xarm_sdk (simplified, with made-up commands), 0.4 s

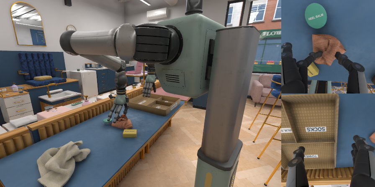R 456 -217 155, 1 1 -100, -24 97 1, 126, tips 0 -76 145, 23 74 147, 0 74 147, -23 74 147. L 433 90 67, 1 1 -100, 23 -97 -1, 33, tips 0 27 145, 23 -95 135, 0 -23 147, -23 -95 135. Base. Camera -222 574 437, 68 -68 -27, -71 -71 0
right.set_servo_cartesian([456.4, -216.8, 155.5, 179.7, 0.6, -166.2])
right.set_gripper_position(850)
right.move_thumb(0.0, -75.8, 144.8)
right.move_index(23.0, 74.3, 146.5)
right.move_middle(0.0, 73.6, 146.7)
right.move_ring(-23.0, 74.4, 146.5)
left.set_servo_cartesian([433.3, 90.1, 66.8, -179.5, -0.8, 13.5])
left.set_gripper_position(222)
left.move_thumb(0.0, 27.3, 144.7)
left.move_index(23.0, -95.3, 135.1)
left.move_middle(0.0, -23.3, 146.7)
left.move_ring(-23.0, -94.8, 135.5)
base.move(0.0, 0.0, 0.0)

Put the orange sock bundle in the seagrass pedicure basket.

right.set_servo_cartesian([456.3, -216.7, 155.5, 179.7, 0.6, -166.2])
right.move_thumb(0.0, -75.7, 144.4)
right.move_index(23.0, 74.0, 146.7)
right.move_middle(0.0, 73.4, 146.8)
right.move_ring(-23.0, 74.0, 146.7)
left.set_servo_cartesian([435.6, 83.6, 66.7, -179.6, -0.8, 13.5])
left.set_gripper_position(328)
left.move_thumb(0.0, 33.8, 144.8)
left.move_index(23.0, -102.4, 129.3)
left.move_middle(0.0, -33.0, 146.6)
left.move_ring(-23.0, -102.3, 128.6)
